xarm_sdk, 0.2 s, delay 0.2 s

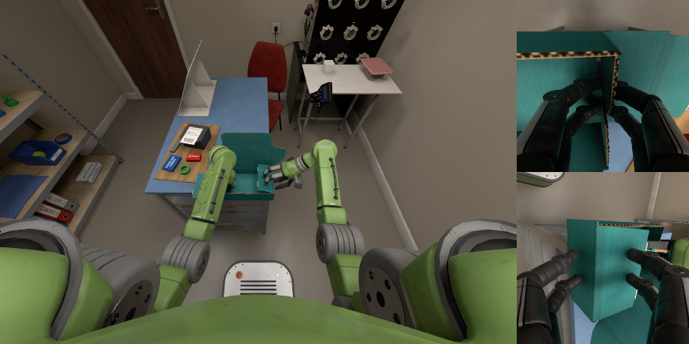R 472 -58 913, -8 68 -73, -9 72 68, 57, tips 18 -37 147, 18 37 146, -18 39 147, -18 -37 147. L 488 156 860, 14 13 -98, 2 99 14, 0, tips 18 6 147, 18 -7 146, -18 -7 146, -18 7 146. Base. Head 0 57. Camera 100 -1 1571, 54 0 -84, 0 -100 0
right.set_servo_cartesian([472.1, -57.6, 913.1, 136.8, 0.4, -173.3])
right.set_gripper_position(388)
right.move_thumb(18.4, -36.8, 146.7)
right.move_index(18.4, 36.7, 146.1)
right.move_middle(-18.4, 38.6, 146.8)
right.move_ring(-18.4, -36.5, 146.7)
left.set_servo_cartesian([488.0, 155.5, 860.4, 172.0, 8.0, 177.9])
left.set_gripper_position(0)
left.move_thumb(18.4, 6.4, 146.9)
left.move_index(18.4, -6.8, 145.9)
left.move_middle(-18.4, -7.4, 145.7)
left.move_ring(-18.4, 6.5, 146.1)
base.move(0.0, 0.0, 0.0)
head.move(0.1, 57.2)

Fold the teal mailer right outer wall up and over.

right.set_servo_cartesian([477.3, -51.6, 909.7, 146.9, 0.3, -172.6])
right.set_gripper_position(390)
right.move_thumb(18.4, -37.1, 146.4)
right.move_index(18.4, 37.0, 146.1)
right.move_middle(-18.4, 35.5, 146.8)
right.move_ring(-18.4, -36.8, 146.8)
left.set_servo_cartesian([488.0, 156.1, 851.2, 172.1, 2.2, 177.9])
left.move_thumb(17.3, -13.1, 136.4)
left.move_index(19.4, 10.7, 138.4)
left.move_middle(-17.4, 13.1, 135.2)
left.move_ring(-17.4, -16.0, 133.6)
base.move(0.0, -0.2, 0.0)
